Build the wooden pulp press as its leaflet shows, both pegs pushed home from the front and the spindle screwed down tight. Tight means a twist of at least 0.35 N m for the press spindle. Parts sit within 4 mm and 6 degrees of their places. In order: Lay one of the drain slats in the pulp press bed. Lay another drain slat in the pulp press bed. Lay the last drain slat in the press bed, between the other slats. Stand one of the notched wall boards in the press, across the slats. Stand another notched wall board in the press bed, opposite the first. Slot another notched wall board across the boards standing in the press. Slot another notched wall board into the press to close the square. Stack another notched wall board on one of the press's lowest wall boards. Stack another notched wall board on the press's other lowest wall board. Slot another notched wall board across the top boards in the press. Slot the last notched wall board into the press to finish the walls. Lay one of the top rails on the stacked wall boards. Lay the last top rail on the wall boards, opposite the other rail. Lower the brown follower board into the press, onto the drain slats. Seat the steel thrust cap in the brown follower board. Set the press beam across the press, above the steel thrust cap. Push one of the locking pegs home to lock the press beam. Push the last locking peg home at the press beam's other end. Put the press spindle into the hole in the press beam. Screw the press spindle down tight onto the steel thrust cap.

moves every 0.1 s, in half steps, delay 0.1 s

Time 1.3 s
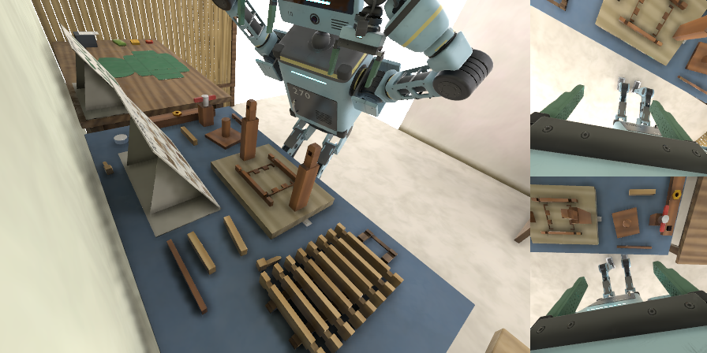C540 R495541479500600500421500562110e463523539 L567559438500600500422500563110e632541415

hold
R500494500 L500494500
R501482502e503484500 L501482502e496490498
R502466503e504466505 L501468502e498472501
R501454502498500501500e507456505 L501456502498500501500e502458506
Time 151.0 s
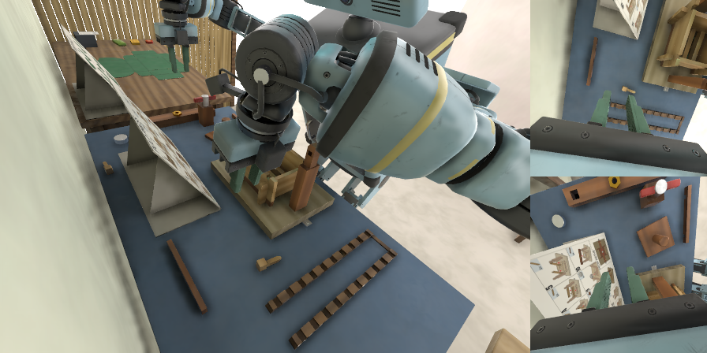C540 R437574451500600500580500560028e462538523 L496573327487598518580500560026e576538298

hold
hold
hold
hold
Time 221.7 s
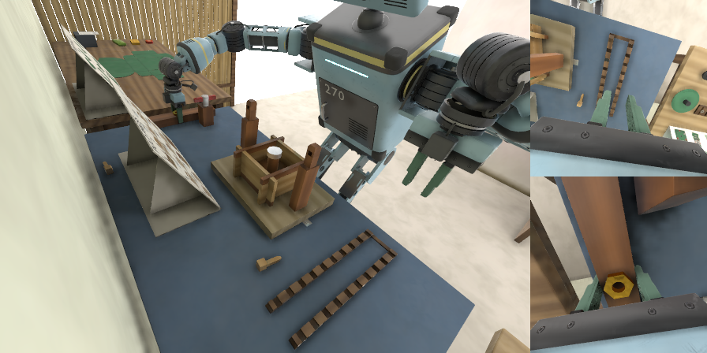C540 R415638499501600501562500422050e472559546 L577573336500600500561499421026e650548338

R501390498500478500500e504456515
R501388498500476500500e503462512
R500390500500476500500e506466512
R504392495498474499500e504464505
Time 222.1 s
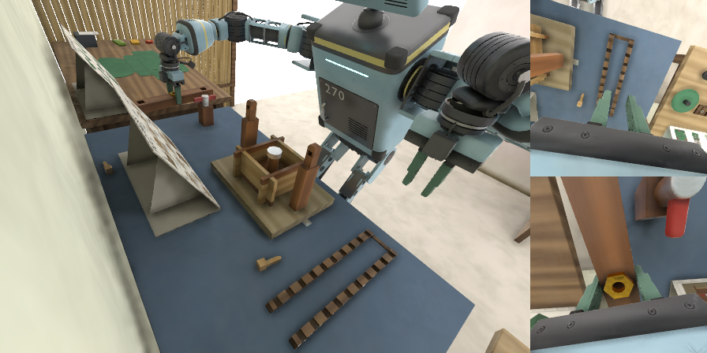C540 R416615499500600501574500433050e473550549 L577573336500600500561499421026e650548338

R508388493498474499500e503462502
R515394486500474500500e502466497
R522396477500474500500e504468495
R535404466500476500500e503464492
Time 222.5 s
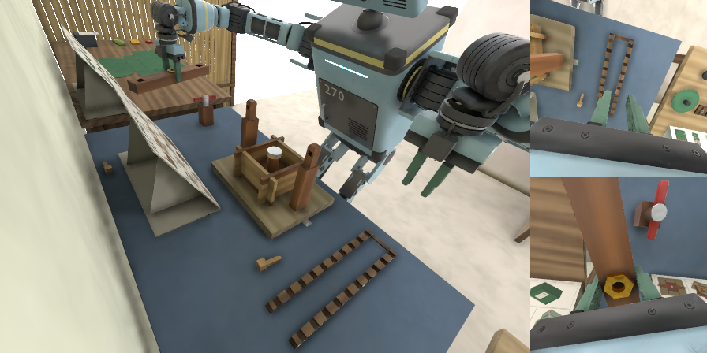C540 R418591497500600501586500450050e474542549 L577573336500600500561499421026e649548338

R544412458500476500500
R556426449500474500500
R564440441498474499500
R571456436500474500500
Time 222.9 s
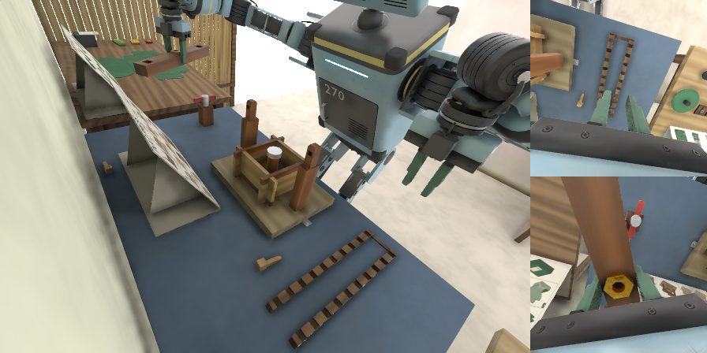C540 R429574487500600501595500467050e474536546 L577573336500600500561499421026e650548338

R576468429500474500500
R577480428500476500500
R578488429498476499500e496482469
R580496427498474499500
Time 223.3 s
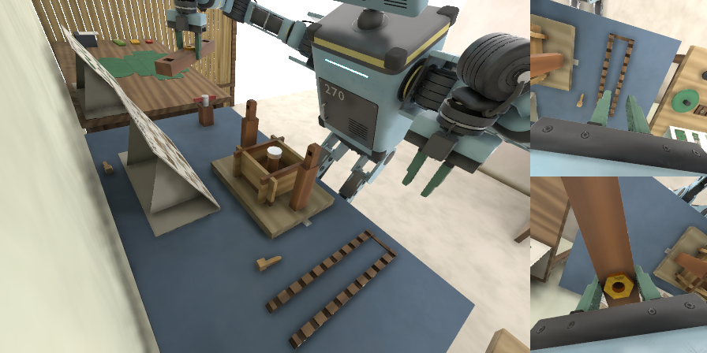C540 R446568472500600501599500486050e473533540 L577573336500600500561499421026e650548338

R580498427498474499500
R580500427501474498500
R578498426500474500500
R581498426498474499500e498480439
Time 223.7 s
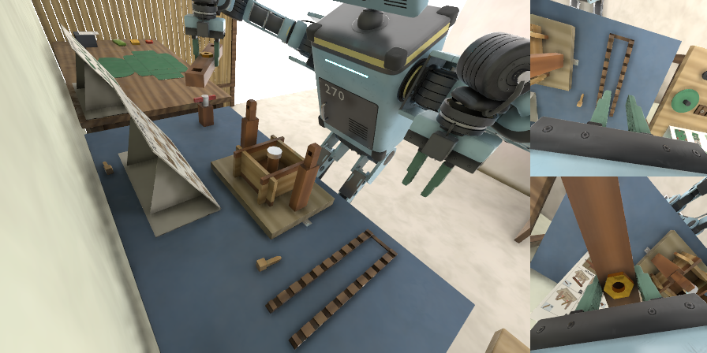C540 R463568456500600501600500507050e471530528 L577573336500600500561499421026e649548338

R578498429498476499500
R578498429500476500500
R578498429500474500500
R580498427498474499500
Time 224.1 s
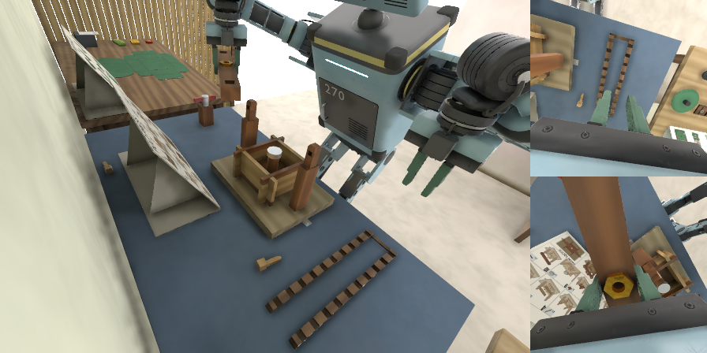C540 R481568440500600501597500526050e472527513 L577573336500600500561499421026e650548338

R580500427498474499500e516488419
R581500428500474500500e521486418
R581502428500474500500e528488413
R578508429498476499500e531494416
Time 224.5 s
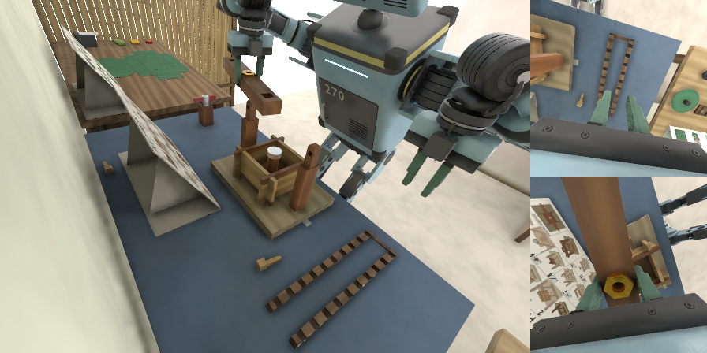C540 R501568422500600501588499547050e476524494 L577573336500600500561499421026e650547338

R577514430498476499500e533500420
R571520436500478500500
R562528444500484500500
R540532463500492500500
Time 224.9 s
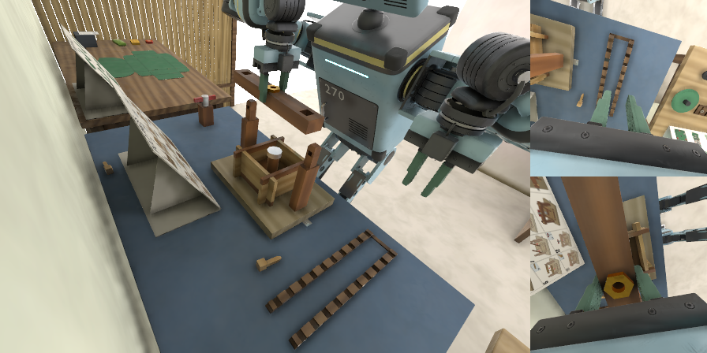C540 R515573409501600501580499560050e484526477 L577573336500600500561499421026e649548338

R519530482
R506518495
R502504501498500499500
hold
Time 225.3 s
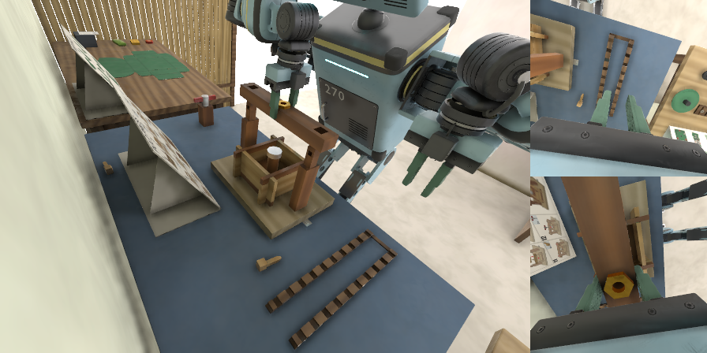C540 R520578405501600501579499561050e485528474 L577573336500600500561499421026e649548338

hold
R496500502
R495504504
hold
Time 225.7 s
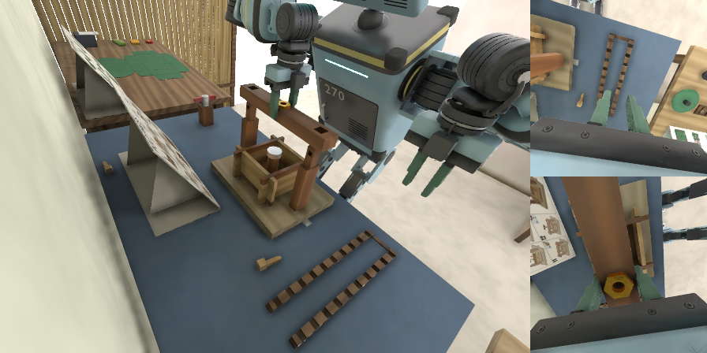C540 R519578406501600500579499561050e484528475 L578573336500600500561500421026e650548338

R499498502
hold
R500498500
hold
R500500500
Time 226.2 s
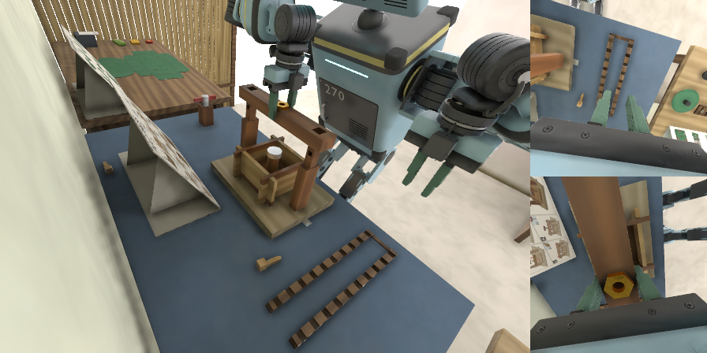C540 R519579406501600500579499561050e484529475 L577573336500600500561499421026e650548338

R500502500
R500504500
R500508500
R500508500
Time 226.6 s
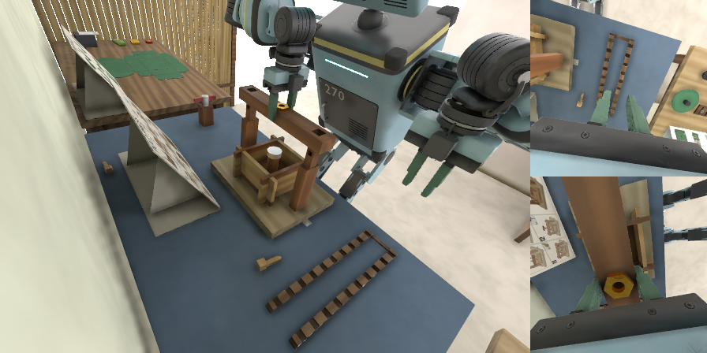C540 R519581406501600500579499561050e484529475 L577573336500600500561499421026e650548338

R500508500
R500510500
R499506502
hold
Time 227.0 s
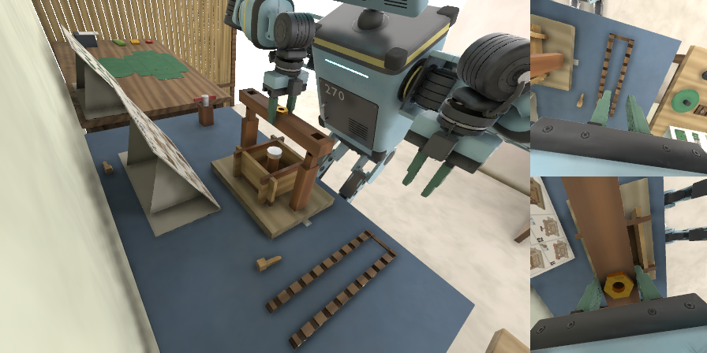C540 R519583406501600500579499561050e484530475 L577573336500600500561500421026e650548338

hold
R500512500
R500526500
R500530500
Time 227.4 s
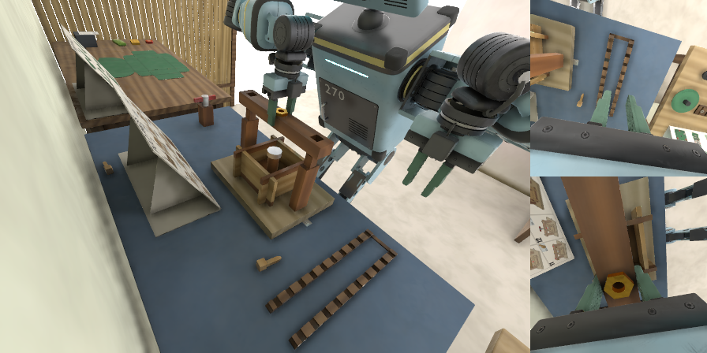C540 R519586406501600501579499561050e483532474 L578573336500600500561500421026e650548338

R500528500
R500528500
R499528502
R500526500
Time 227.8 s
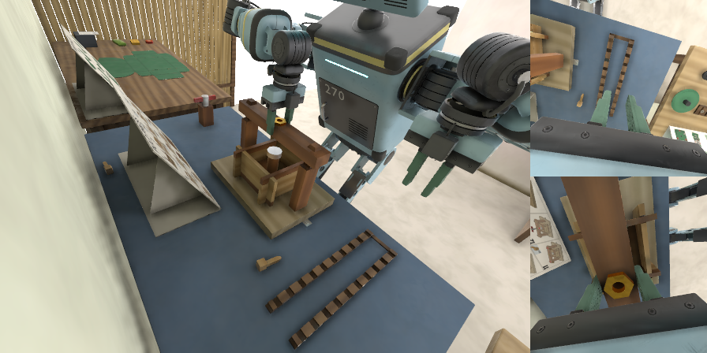C540 R519592406501600500579499561050e483536474 L578573336500600500561500421026e650548338

R500522500
R500512500
hold
hold
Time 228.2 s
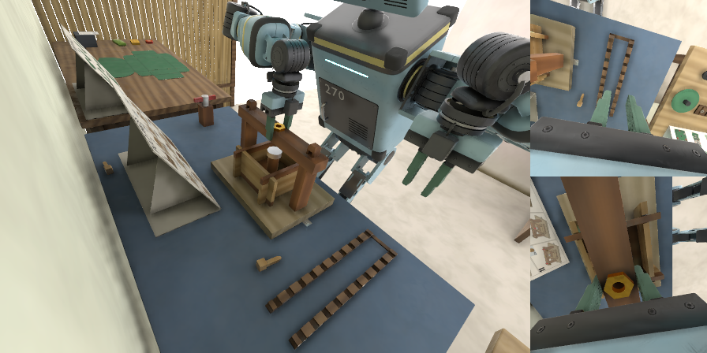C540 R519595406501600500579499561050e482537474 L577573336500600500561499421026e650548338

R500498500500500500500
hold
hold
hold
R500500500500500500514
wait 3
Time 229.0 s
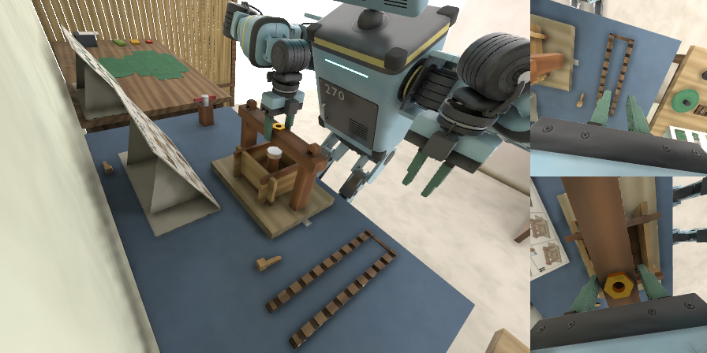C540 R519595406501600500579499561064e482537474 L578573336500600500561499421026e650548338

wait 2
R500470500 L470502497500498500514
R499436502 L441504496500494500500
R491418508 L441504496500482500500
R484414521 L455504496500468500500
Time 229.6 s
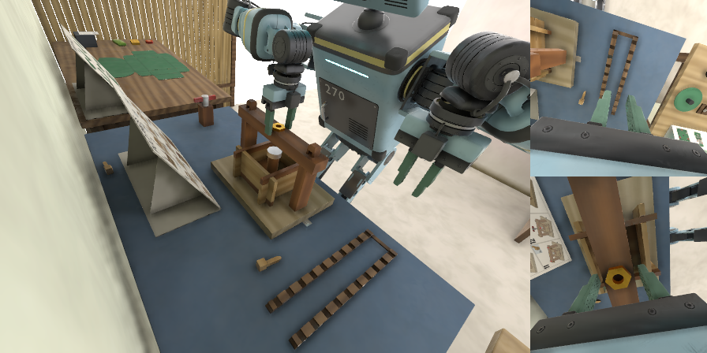C540 R519586406501600500579499561064e483532475 L569574335500600500564500423026e641547336

R471434546 L465506496500464500500
R454464568 L467508498499464502500e472488497
R443484580 L464510498499464502500e478482499
R442494584 L464508498500464500500e471488498
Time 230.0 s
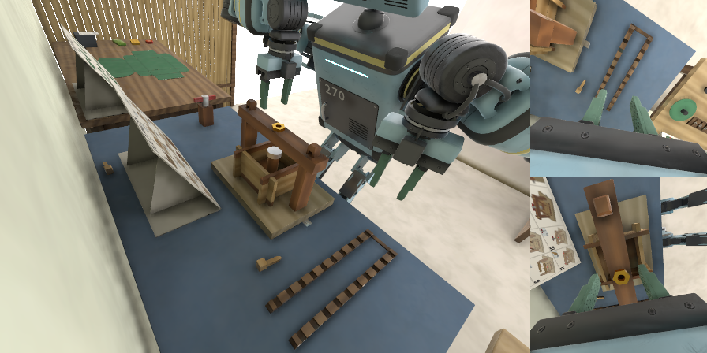C540 R511574417500600500579500561064e477528490 L561575334500600500582500443040e634545335

R442500584 L467510498500464500500e471496498
R443502582 L467514498500464500500
R443500582e482510594 L467514498500464500500
R442500584e489508594 L467516498498464499500
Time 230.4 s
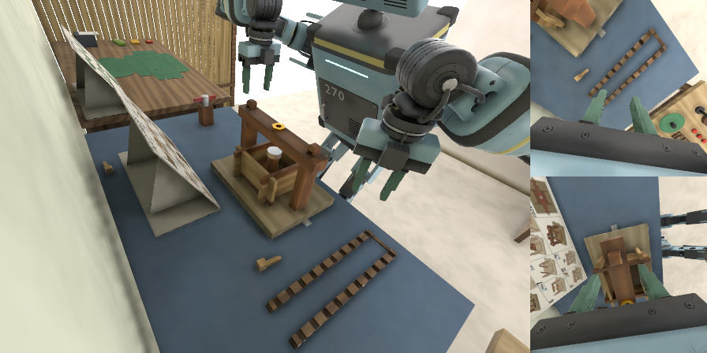C540 R498574436501600500579500561064e471530511 L554578334501600501595500469040e627545335

R442500584 L470516497497464500500
R443500582 L468516499499464502500
R443500582 L470518497500464500500
R442500584 L470520497500464500500
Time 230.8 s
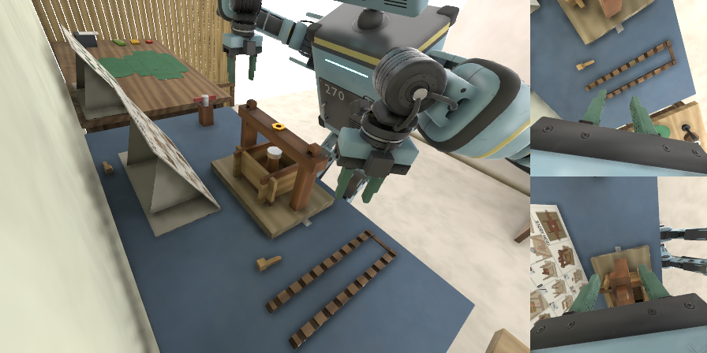C540 R485574455501600500579500561064e471535532 L546581334500600500600500497040e621546335

R442502584e516516585 L471522498500464500500
R443500582 L472522497500464500500
R443500582 L474522498500464500500
R442500584 L474524498499464502500
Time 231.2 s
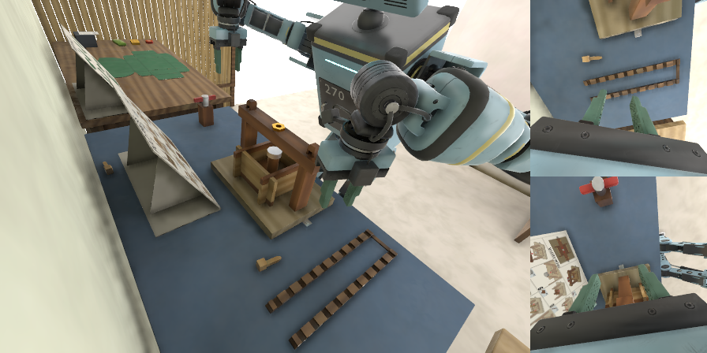C540 R470574476501600500579500561064e475539550 L539587333501600501596499528040e615548335

R444500581 L473524500499464502500
R447500578 L474526498500464500500e478504503
R456500565 L475528496500464500500e475502504
R468500546 L477526498498464499500
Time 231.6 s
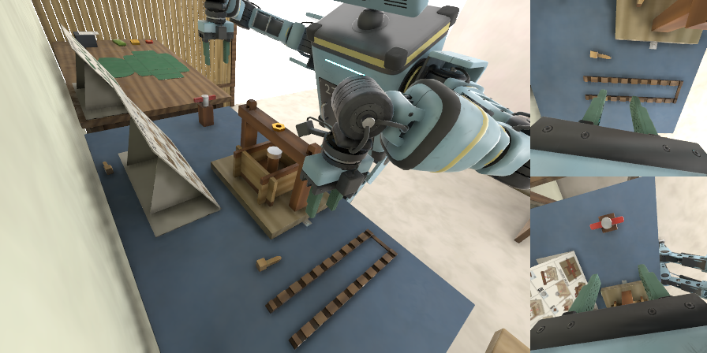C540 R460574491501600500579500561064e480543562 L534592333500600501586499551040e610549336

R485500524 L478526499500464500500
L478530499500464500500
R500500500 L478528496499466502500
L478530499500466500500
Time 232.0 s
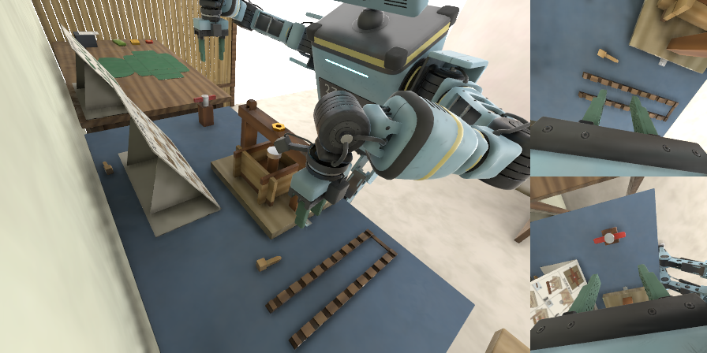C540 R457574495501600500579500561064e482544564 L529598332500600501569499573040e606552337

L480528500500464500500
L478530499498464499500
L480530497498464499500
L481530498500464500500e484506505
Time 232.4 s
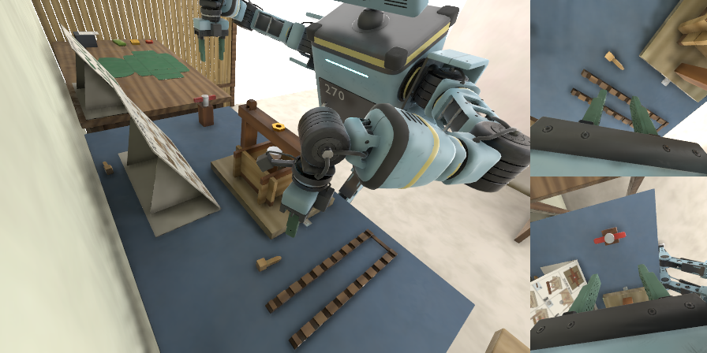C540 R457574495500600500579500561064e482544564 L524604332501600501546499589040e601555338

L481530498499464502500
L480528500499464502500
L480530500500464500500
L481532498500464500500
